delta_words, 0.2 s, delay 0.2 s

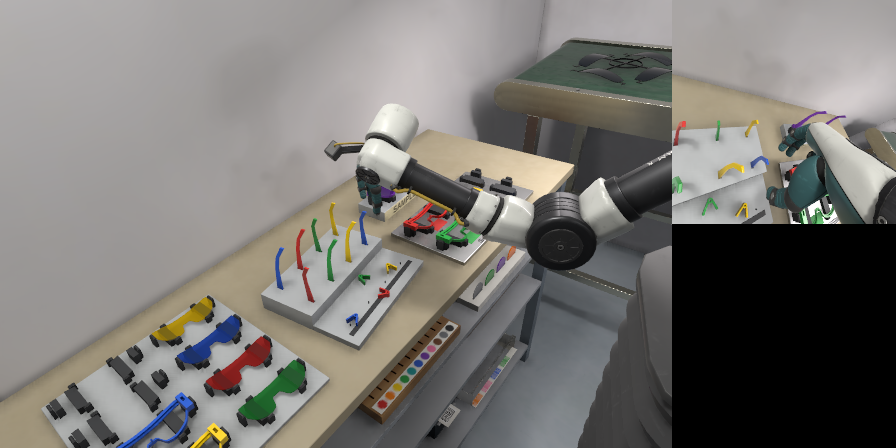R 30 526 847, 0 100 0, -23 0 97, 53, tips 15 13 125, 24 81 126, 6 81 126, -10 40 66, -21 39 59. Base. Camera 697, -5 56 82, 100 9 0

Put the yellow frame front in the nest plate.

R right 1 away 1t500500500m500501500r500500499l500500499 B502504509
